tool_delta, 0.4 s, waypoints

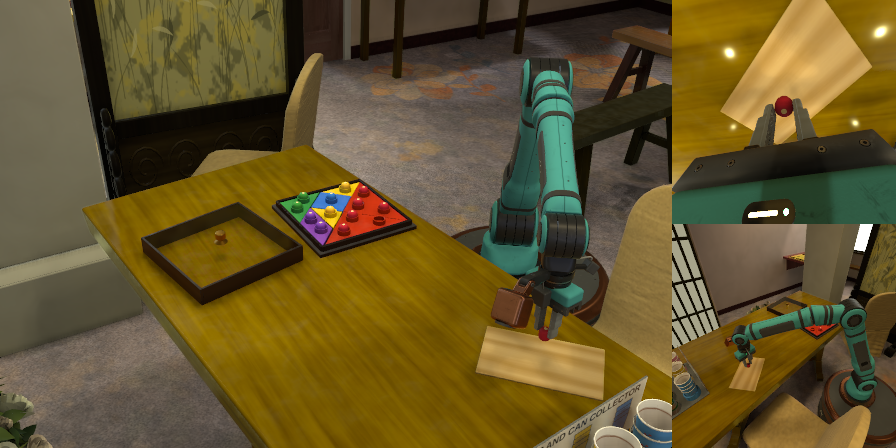R 431 956 1180, 0 100 0, 57 0 -82, 25. Base. Camera 1041, 0 51 86, 100 0 0

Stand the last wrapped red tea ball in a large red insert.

R512338499501500500498 B500500500
